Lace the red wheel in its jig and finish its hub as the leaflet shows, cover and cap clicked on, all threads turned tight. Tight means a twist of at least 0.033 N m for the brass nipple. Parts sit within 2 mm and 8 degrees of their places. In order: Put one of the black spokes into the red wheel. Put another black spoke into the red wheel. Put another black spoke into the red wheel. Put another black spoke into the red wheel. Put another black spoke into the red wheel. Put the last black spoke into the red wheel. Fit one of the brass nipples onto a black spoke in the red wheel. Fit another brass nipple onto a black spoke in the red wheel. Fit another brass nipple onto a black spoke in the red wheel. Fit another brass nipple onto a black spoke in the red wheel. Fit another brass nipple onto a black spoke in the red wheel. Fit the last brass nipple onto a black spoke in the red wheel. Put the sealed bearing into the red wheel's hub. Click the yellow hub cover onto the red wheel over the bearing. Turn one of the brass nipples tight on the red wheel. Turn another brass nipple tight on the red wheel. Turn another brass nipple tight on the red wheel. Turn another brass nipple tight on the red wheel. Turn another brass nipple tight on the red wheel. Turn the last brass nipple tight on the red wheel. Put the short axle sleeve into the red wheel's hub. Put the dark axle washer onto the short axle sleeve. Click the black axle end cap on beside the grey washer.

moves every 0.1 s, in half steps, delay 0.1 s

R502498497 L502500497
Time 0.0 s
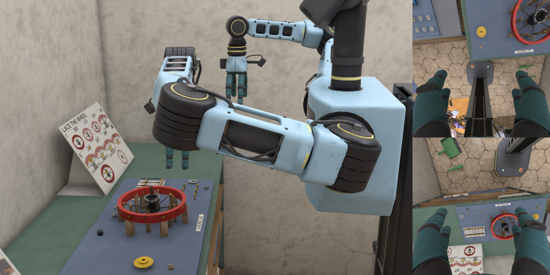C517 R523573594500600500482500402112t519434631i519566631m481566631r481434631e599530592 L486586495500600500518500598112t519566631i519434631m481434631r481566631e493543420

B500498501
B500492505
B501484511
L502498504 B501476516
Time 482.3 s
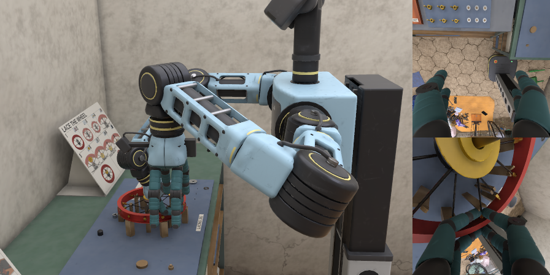C517 R474648547543589518562457565000t519493629i519508630m481506629r481495629e494559591 L484586429500600500507500600112t519566631i519434631m481434631r481566631e538561384

R512494515432476540500
R512496515434476542500
R510498514436476543500e586510619
R510500514435476544500e593526607
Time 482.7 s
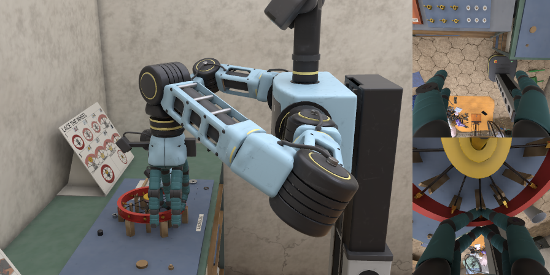C517 R475647548522597491558495582000t519493630i519507629m481505629r481495629e503558608 L484586430500600500507500600112t519566631i519434631m481434631r481566631e538561384

R510502514437476545500e600538597
R510504514437476545500e603546585
R509506512437476545500
R509508512441478546500
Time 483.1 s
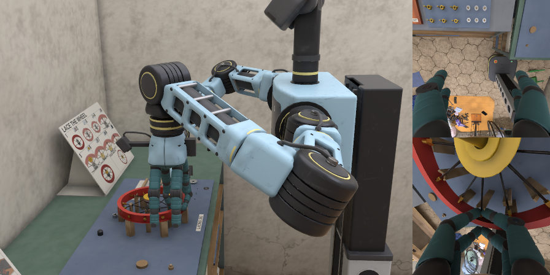C517 R476648549501590457541539582000t519493630i519508630m481505629r481495629e519563625 L484586430500600500507500600112t519566631i519434631m481434631r481566631e538561384

R504508512451484540500
R503506511465490530500
R500504507481494516500
R501500503495498504500
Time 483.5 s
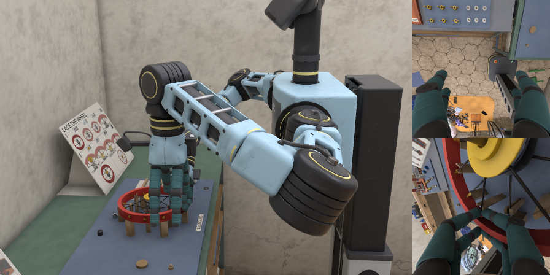C517 R477648550487570430518571568000t519493630i519508630m481505629r481495629e534572633 L484586430500600500507500600112t519566631i519434631m481434631r481566631e538561384

R500498500512504491500
R499496497524510480500
R498494496532512475500
R498494496531512477500
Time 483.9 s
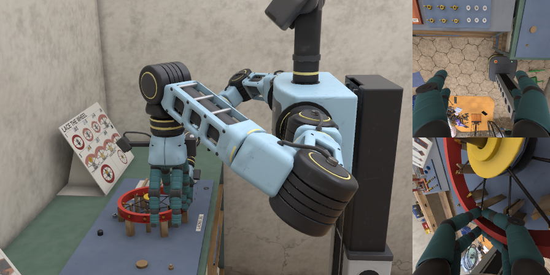C517 R476648550490576436524565572000t519493630i519508630m481505629r481495629e530569631 L484586430500600500507500600112t519566631i519434631m481434631r481566631e538561384

R499496497521508485500
hold
hold
hold
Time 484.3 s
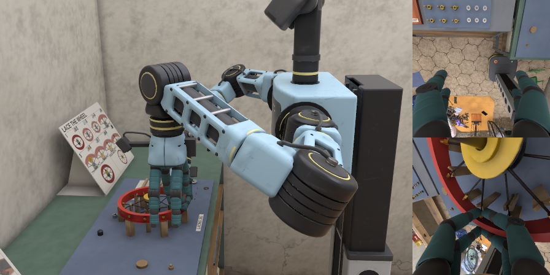C517 R476648550494583445532554578000t519493630i519508630m481505629r481495629e526566629 L484586430500600500507500600112t519566631i519434631m481434631r481566631e538561384

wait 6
Rt500509496i500484492m500486493r500514493
Rt500503499i500495498m500496498r500504498
Rt500499500i500501500m500501500r500499500
Rt500498500i500502500m500502500r500498500
hold
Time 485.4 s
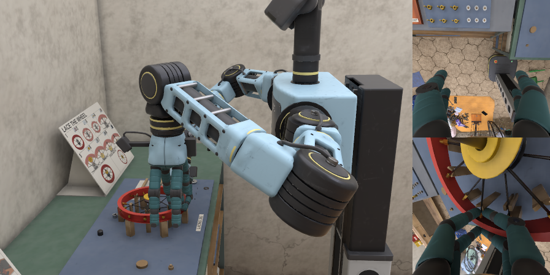C517 R476648550494583445532554578002t519491630i519509630m481507630r481493630e526566629 L484586430500600500507500600112t519566631i519434631m481434631r481566631e538561384

hold
R501498498503500499500
R500494500510504492500
R498488499523508481500t500498500i500502500m500502500r500498500
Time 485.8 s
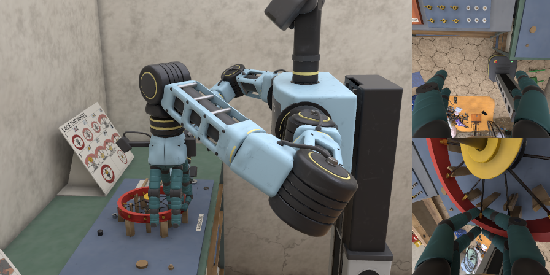C517 R476648550494584446533553579004t519490630i519510630m481508630r481492629e526566629 L484586430500600500507500600112t519566631i519434631m481434631r481566631e538561384

R494484494547518463500e419450440
R490484486569528449500i500501500m500502500r500498500e384440399
R486488482589534440500t500498501i500502501m500503501r500497501e363446354
R483496478601538436500i500500501m500501501r500498501e365470315
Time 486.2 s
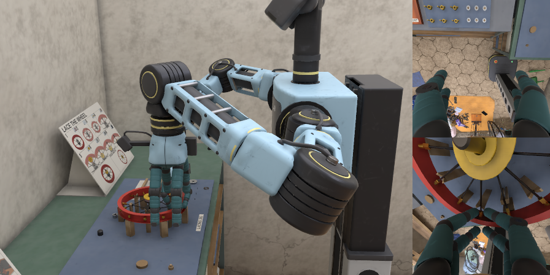C517 R475646549515596477553512584008t519488630i519512630m481510630r481490630e508557615 L484586430500600500507500600112t519566631i519434631m481434631r481566631e538561384

R484502476603538437500i500501501m500503502r500497502
R489508477597534442500m500502501r500498501
R495510481581528454500r500498501
R501514487562520465500r500496501
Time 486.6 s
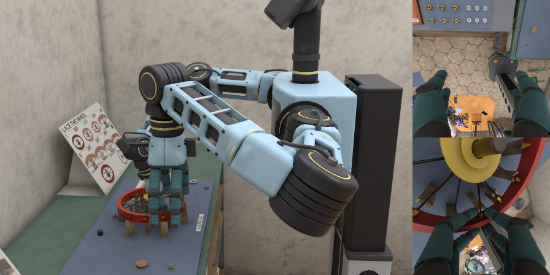C517 R473647546548584523561448559010t519487631i519513631m481512631r481490630e492562582 L484586429500600500507500600112t519566631i519434631m481434631r481566631e538561384

R504512493541514479500
R507508497523508489500i500499500m500499500r500499501
R506504499512502496500t500503499i500495498m500494498r500505498
R504502500r500506498
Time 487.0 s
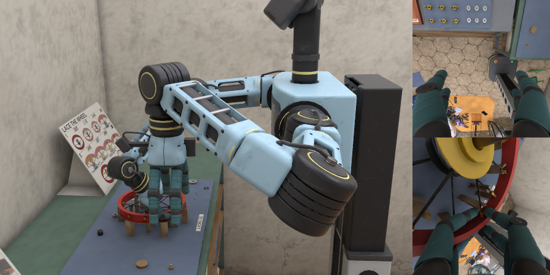C517 R473648546558573534559432545009t519488631i519512631m481512631r481487631e490568571 L484586430500600500507500600112t519566631i519434631m481434631r481566631e538560384

Rt500502499i500495498
R503500502r500503499
Rt500501500
hold
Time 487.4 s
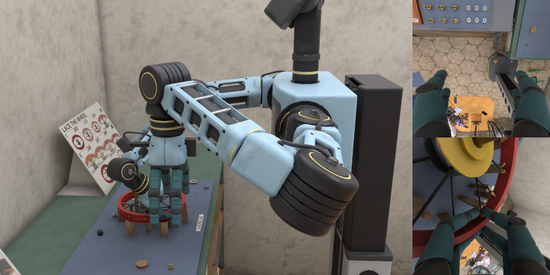C517 R473648546558573536558432544003t519490630i519509630m481508630r481492629e490569570 L484586430500600500507500600112t519566631i519434631m481434631r481566631e538561384

hold
hold
hold
hold
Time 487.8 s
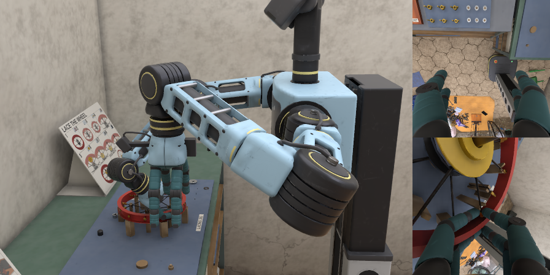C517 R473648546558573536558432544003t519490630i519509630m481508630r481492629e490569570 L484586430500600500507500600112t519566631i519434631m481434631r481566631e538561384

R502500504
hold
hold
Rt500501500r500502500
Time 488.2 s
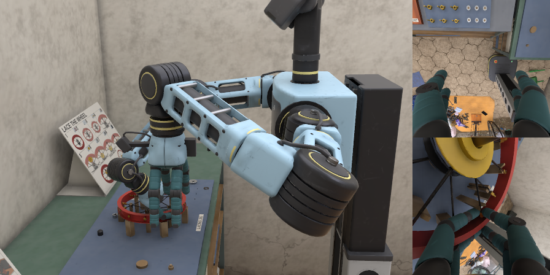C517 R474648546558573536558432544003t519490630i519509630m481508630r481492629e490569570 L484586430500600500507500600112t519566631i519434631m481434631r481566631e538561384

hold
hold
Rm500498500
Rt500506498i500490497m500492497r500508497
Rt500511495i500482492m500483492r500516492
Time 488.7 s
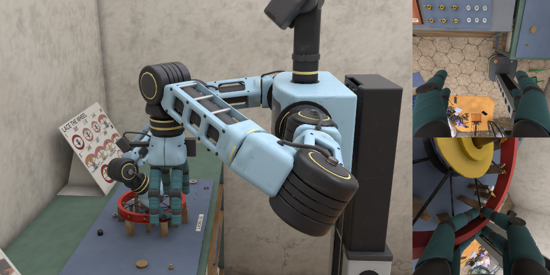C517 R473648546559573536558432544002t519491630i519509630m481507630r481494630e490569570 L484586430500600500507500600112t519566631i519434631m481434631r481566631e538561384

Rt500514493i500478488m500479488r500520488
Ri500478487
R503498502493498503500t500514493i500478487m500479488r500520488
R504496505482494510500r500520488
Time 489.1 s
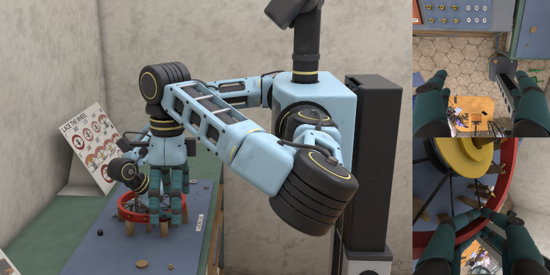C517 R474648546558573535558432545000t519492629i519507630m481505629r481495629e490568571 L484586430500600500507500600112t519566631i519434631m481434631r481566631e538561384

R506494509465488518500
R508492510450484528500
R511492512438480535500
R511492512434478539500
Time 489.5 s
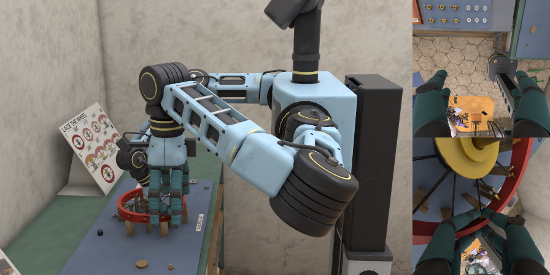C517 R474648547544588520562455564000t519493629i519507630m481505629r481495629e493560586 L484586430500600500507500600112t519566631i519434631m481434631r481566631e538561384

R510494514432476540500
R510494514434476542500e568484629
R510496514434476542500e578502624
R511498512436476543500e586516615
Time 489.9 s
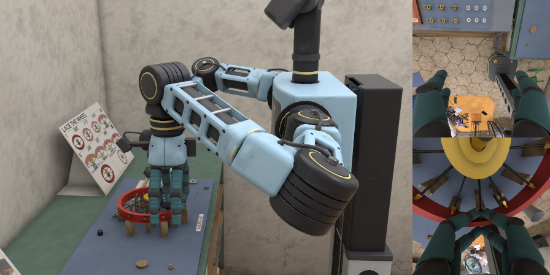C517 R475647548523597492558493581000t519493629i519507630m481505629r481495629e500557604 L484586430500600500507500600112t519566631i519434631m481434631r481566631e538561384

R510500514436474543500e597532610
R510504514437476545500e601542596
R510506514437476545500
R511506512438476546500
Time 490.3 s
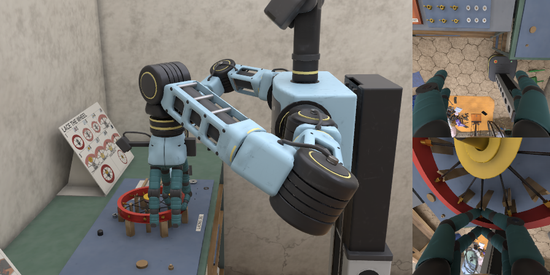C517 R476648549502591458541538583000t519493629i519507630m481505629r481495629e516560623 L484586430500600500507500600112t519566631i519434631m481434631r481566631e538561384

R509508512445480543500
R504506512455486535500
R504504509470492526500
R501502506484496514500
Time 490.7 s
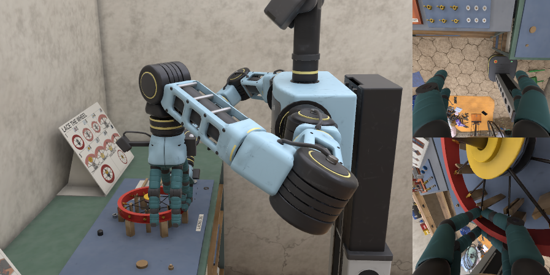C517 R476648550487571431518570569000t519493629i519507630m481505629r481495629e533571633 L484586430500600500507500600112t519566631i519434631m481434631r481566631e538560384

R502500501500500500500
R502498497516506486500
R500496496526510476500
R500494493533512473500
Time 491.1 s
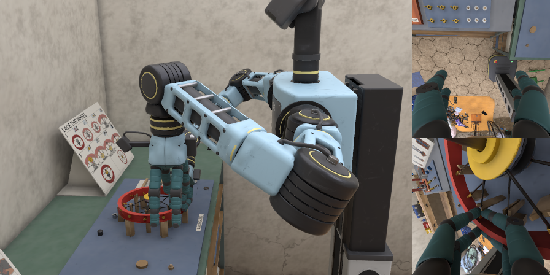C517 R476648550488573433521568570000t519493629i519506629m481505629r481495629e533571632 L484586430500600500507500600112t519566631i519434631m481434631r481566631e538560384

R500494496528510477500
hold
R503498499509502494500
R503500499t499510496i500482491m500482490r500517491
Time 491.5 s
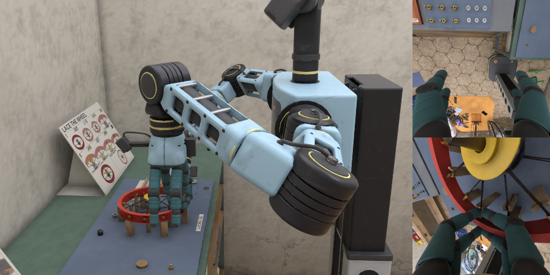C517 R476648550494583445532554578000t519493629i519506629m481505629r481495629e526566630 L484586430500600500507500600112t519566631i519434631m481434631r481566631e538560384

Rt499508497i500486493m500486492r500513493
hold
Rt500507497i500489495m500489494r500511495
Rt500502499i500497499m500497499r500503499
Rt500499500i500501500m500501500r500499500
Rt500498500i500502500m500502500r500498500
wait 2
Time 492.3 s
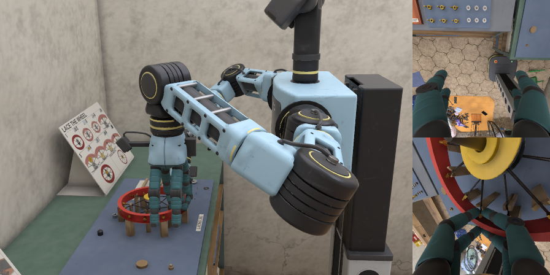C517 R476648550495584445532553578002t519490630i519508630m481508630r481492630e525566629 L484586430500600500507500600112t519566631i519434631m481434631r481566631e538560384

R502498501503500499500
R499492502510504492500
R497488501523508481500t500498500i500502500m500502500r500498500
R494484494547518466500e421450442
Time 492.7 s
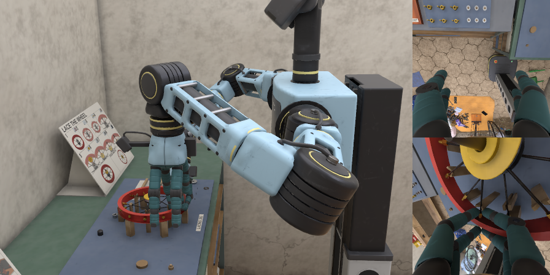C517 R476648550495585447533551579003t519490630i519509630m481508630r481492630e525565629 L484586430500600500507500600112t519566631i519434631m481434631r481566631e538560384

R490484486568528451500t500499500i500503500m500503500r500497500e383438397
R486490482589534440500t500499501i500503501m500504501r500496501
R483496478599538435500i500501501m500502501r500498501
R484502476603538437500i500501501m500502501r500498501
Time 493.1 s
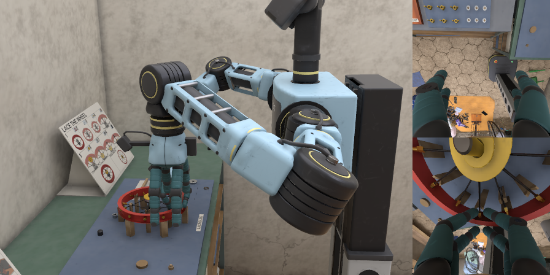C517 R475646549519597484556503583008t519488631i519512630m481511630r481489630e502556607 L484586430500600500507500600112t519566631i519434631m481434631r481566631e538561384

R489506477597534442500
R495510481582528455500
R500514488562520465500
R503512495541512479500r500496502
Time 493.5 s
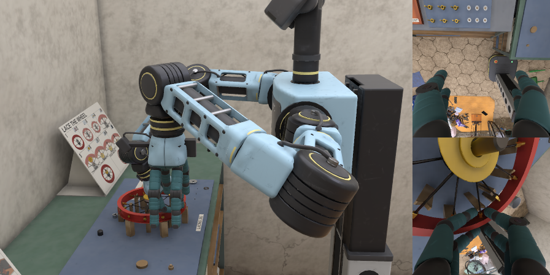C517 R473647547549584524561448560009t519487631i519512631m481512631r481491630e492561582 L484586429500600500507500600112t519566631i519434631m481434631r481566631e538561384

R506508499523508489500t500501500i500499500r500498501
R506504499512504496500t500504499i500495498m500496499r500504499
Ri500494498r500505498
Rm500496499r500505498
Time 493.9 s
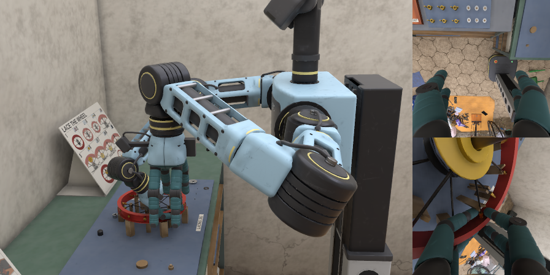C517 R473648546559573535558432544007t519488631i519511631m481512631r481488631e490568571 L484586430500600500507500600112t519566631i519434631m481434631r481566631e538561384

Rt500502499m500497499r500503499
hold
hold
Rt500503499i500495498m500496499r500503499
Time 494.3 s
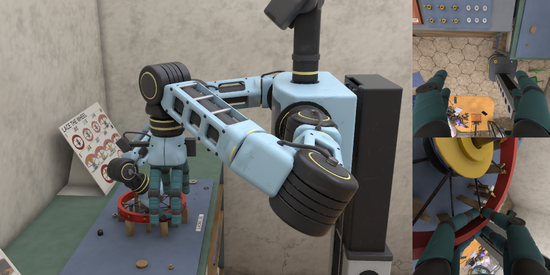C517 R474648546559573536558431544002t519490630i519509630m481508630r481493629e490568570 L484586430500600500507500600112t519566631i519434631m481434631r481566631e538561384

Rt500506498i500490496m500492497r500508497
R503498502497498501500t500507497i500488495m500490496r500510496
R505498503487496506500t500507497i500488495
R507496504474492515500t500508496i500487494m500490495r500510495
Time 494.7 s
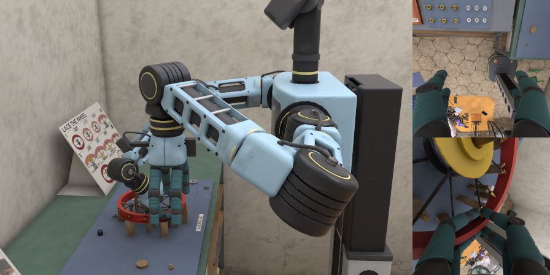C517 R474648546559573536558432544000t519491630i519508630m481506629r481494629e490568570 L484586430500600500507500600112t519566631i519434631m481434631r481566631e538561384

R507494507456486525500t500508497e512460599
R510492511445482532500t500509496i500485493m500488494r500512494e523458625
R510492511437478536500t500510496i500483492m500486493r500514493
R511492512434476539500t500511495i500480490m500484491r500516491
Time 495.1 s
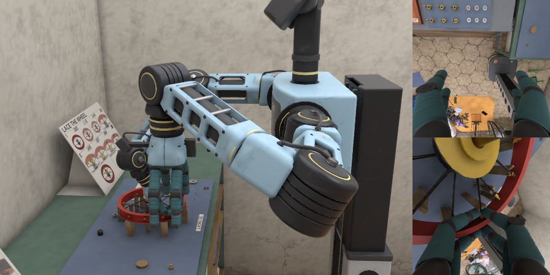C517 R474648547547586523562450561000t519492630i519508630m481506629r481495629e492562584 L484586430500600500507500600112t519566631i519434631m481434631r481566631e538561384

R511494512434476542500t500513494i500478488m500481490r500518490
R511494512434476542500t500513493i500477487m500481489r500519489
R510496514436476543500i500478487
R510500514436476543500
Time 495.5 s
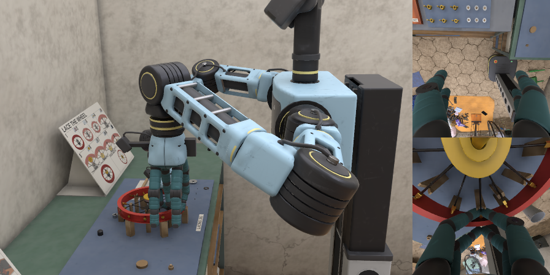C517 R475647548522597492558493581000t519492630i519507630m481506629r481495629e502558607 L484586430500600500507500600112t519566631i519434631m481434631r481566631e538560384

R510502514436476543500
R510504514438476544500
R509506512438476546500
R509508512441478546500
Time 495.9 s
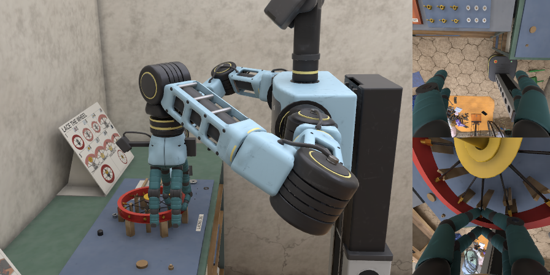C517 R476648549499589454539543582000t519493629i519507630m481506629r481495629e523566628 L484586430500600500507500600112t519566631i519434631m481434631r481566631e538560384

R505506510450482539500
R504506509462488531500
R503504507478494520500
R502502504493498507500
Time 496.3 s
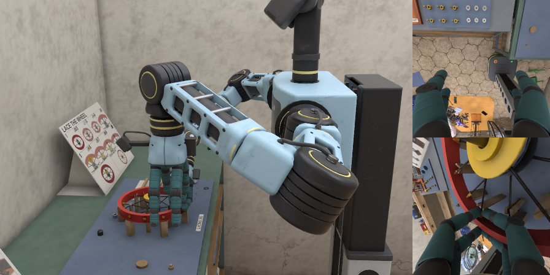C517 R476648550488572432519569570000t519493629i519507630m481506629r481495629e533572632 L484586430500600500507500600112t519566631i519434631m481434631r481566631e538560384

R500498500510504492500
R499496497522508480500
R500494496530512474500
R500494496532512475500e450466478
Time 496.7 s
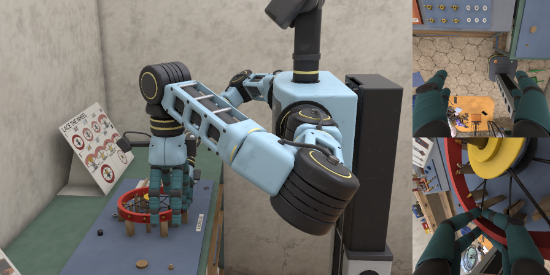C517 R476648550489575435523566572000t519493629i519507630m481506629r481495629e531570632 L484586430500600500507500600112t519566631i519434631m481434631r481566631e538560384

R499494497522508483500
R501496498512504491500
Rt499511495i500479488m500483490r500517490
Rt499507498i500484492m500488494r500512494
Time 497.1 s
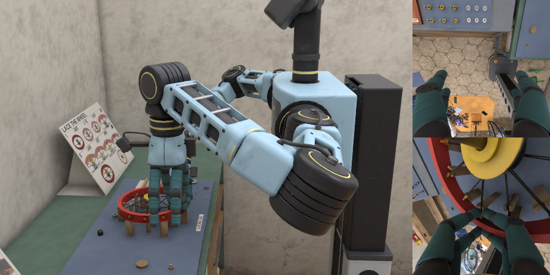C517 R476648550494583445532554578000t519493629i519507630m481506629r481495629e526567629 L484586430500600500507500600112t519566631i519434631m481434631r481566631e538560384

hold
Rt500506498i500486493m500490495r500510495
Rt500505498i500490495m500494497r500506497
hold
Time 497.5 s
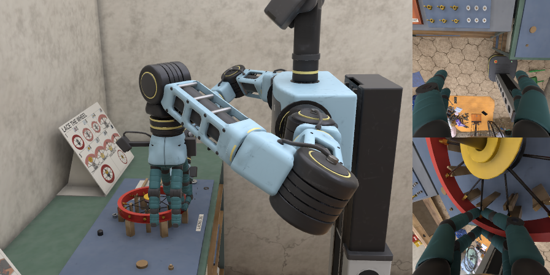C517 R476648550494584445532553578000t518492630i519507630m481506629r481495629e526567629 L484586430500600500507500600112t519566631i519434631m481434631r481566631e538560384

R501498498
hold
hold
hold
R503498499t500504498i500491496m500494497r500506497
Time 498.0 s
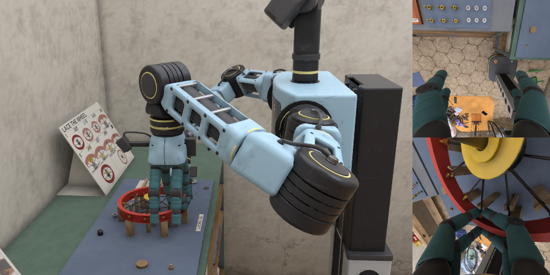C517 R476648549495584445532553578000t518492630i519508630m481506629r481494629e526567629 L484586430500600500507500600112t519566631i519434631m481434631r481566631e538560384

Rt500501499i500497498m500498499r500502499
Rt500499500i500501500m500501500r500499500
Rt500497500i500502500m500502500r500498500
Rt500498500m500502500r500498500
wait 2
R500494500509504494500
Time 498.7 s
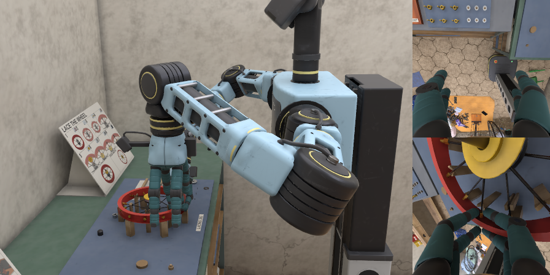C517 R476648549494584445532553578005t518489630i519510630m481509629r481492629e526567629 L484586430500600500507500600112t519566631i519434631m481434631r481566631e538560384

R497488501519508484500t500498500i500501500m500501500r500498500
R493484496542516467500
R490484489565524453500i500502500m500502500r500498500
R487488483586532441500t500499501i500502500m500503501r500497501e363446363
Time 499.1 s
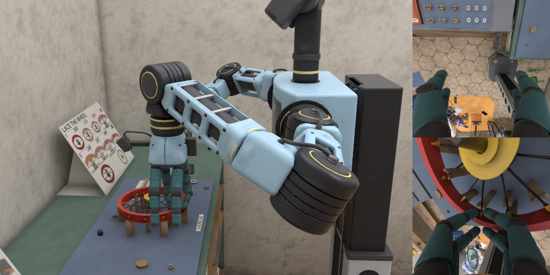C517 R476646549503591458543537583008t518488630i519511630m481510630r481490629e521564627 L485586430500600500507500600112t519566631i519434631m481434631r481566631e538560384

R483494478598538436500t500498501r500497502
R484502476603538437500t500501500i500496499m500498500r500502500
R487506475601536440500t500499500i500501500m500502501r500498501
R495510481584530451500t500503499i500496499m500497499r500503499
